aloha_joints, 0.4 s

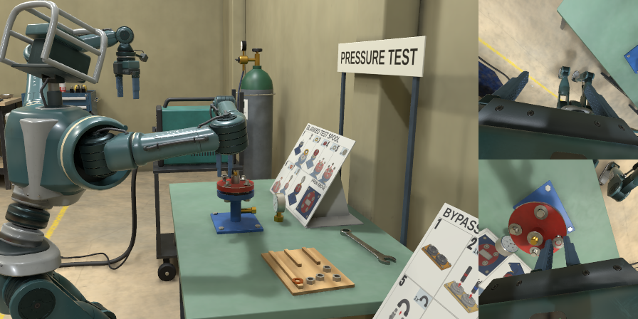R joints 101 41 -89 97 -81 97 14, 472 -175 157, 0 1 -100, -68 73 1, 21. L joints -16 140 41 89 138 -102 31, 391 284 378, 0 0 -100, 0 -100 0, 110. Torso joints 304. Base. Camera -413 -1280 499, 64 74 -21, 76 -65 0
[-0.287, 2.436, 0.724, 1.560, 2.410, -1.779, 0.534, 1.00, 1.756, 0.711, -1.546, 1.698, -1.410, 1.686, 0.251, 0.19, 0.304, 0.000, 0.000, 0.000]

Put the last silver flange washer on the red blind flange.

[-0.287, 2.436, 0.724, 1.560, 2.410, -1.779, 0.534, 1.00, 1.749, 0.713, -1.549, 1.700, -1.415, 1.680, 0.251, 0.14, 0.304, 0.000, 0.000, 0.000]
